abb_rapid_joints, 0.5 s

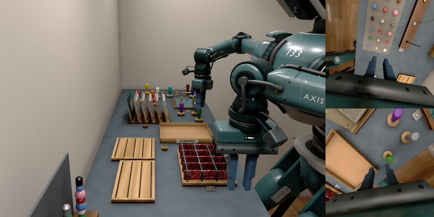R joints 118 85 -124 134 -92 84 -102, 306 -324 88, 0 0 -100, -48 -87 0, 32. L joints 112 87 -103 126 96 -96 -50, 331 363 152, 1 0 -100, 100 1 1, 20. Torso joints 342. Base. Camera 495 853 466, -2 -95 -32, -100 2 2
T_ROB_R: MoveAbsJ [117.9,84.7,-123.8,134.2,-92.3,84.0,-102.1], vmax, fine, tool0;
T_ROB_R: g_MoveTo 31.6;
T_ROB_L: MoveAbsJ [112.0,86.8,-103.5,125.9,95.9,-95.7,-50.0], vmax, fine, tool0;
T_ROB_L: g_MoveTo 20.1;
Set_torso [341.6];
Set_base [0.0,0.0,0.0];

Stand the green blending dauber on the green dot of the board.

T_ROB_R: MoveAbsJ [117.6,88.8,-122.8,131.2,-93.0,86.5,-108.7], vmax, fine, tool0;
T_ROB_L: MoveAbsJ [112.0,86.8,-103.5,126.0,95.8,-95.7,-49.9], vmax, fine, tool0;
Set_base [-0.1,-0.2,0.0];
